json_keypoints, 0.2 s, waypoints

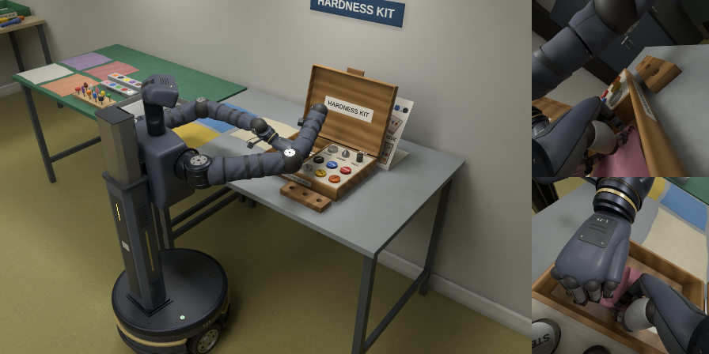R 547 -322 29, -18 -38 -91, -6 93 -37, 0, tips 16 38 124, 16 54 126, 6 45 67, -10 41 59, -22 41 53. L 476 -326 29, 23 -35 -91, -6 93 -37, 0, tips 14 -38 124, 16 -54 126, 6 -45 67, -10 -41 59, -22 -41 53. Base. Camera -859 -1468 1123, 60 59 -55, 69 -72 -1
{"right": {"points": [568.3, -277.0, 137.6, 547.2, -331.5, 32.4, 546.0, -313.0, 24.9], "thumb": [16.1, 37.6, 124.1], "index": [16.4, 54.2, 125.6], "middle": [6.2, 44.5, 67.2], "ring": [-9.7, 41.3, 59.5], "little": [-21.7, 41.2, 53.1]}, "left": {"points": [447.9, -284.7, 138.1, 475.1, -317.0, 25.3, 476.3, -335.6, 32.7], "thumb": [13.8, -38.1, 123.8], "index": [16.2, -54.1, 125.6], "middle": [6.3, -44.6, 67.2], "ring": [-10.0, -41.3, 58.8], "little": [-21.6, -40.5, 53.2]}, "base": [0.0, 0.0, 0.000]}

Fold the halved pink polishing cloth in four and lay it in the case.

{"right": {"points": [569.0, -276.3, 138.4, 548.3, -336.2, 35.3, 546.3, -306.9, 23.5], "thumb": [15.1, 27.6, 124.1], "index": [15.4, 67.2, 124.6], "middle": [6.2, 42.5, 72.2], "ring": [-9.7, 41.3, 63.5], "little": [-20.9, 38.8, 58.6]}, "left": {"points": [448.2, -285.2, 138.3, 475.0, -312.2, 23.5, 476.9, -341.6, 35.2], "thumb": [15.8, -27.1, 123.8], "index": [15.2, -67.1, 124.6], "middle": [6.3, -42.6, 72.2], "ring": [-10.1, -40.2, 62.8], "little": [-22.0, -39.4, 55.8]}}
